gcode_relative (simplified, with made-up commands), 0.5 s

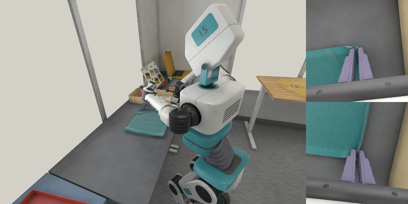R 437 -104 18, 23 18 -96, 54 -84 -4, 8. L 655 37 19, 32 24 -92, 54 -84 -4, 8. Base. Camera -271 631 676, 69 -54 -47, -64 -77 -6

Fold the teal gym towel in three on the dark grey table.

T1 G91 G1 X-4.9 Y7.6 Z13.7 A0.0 B-0.3 C0.0 S2.3
T2 G91 G1 X-5.2 Y8.3 Z12.7 A0.0 B0.0 C0.0 S8.3
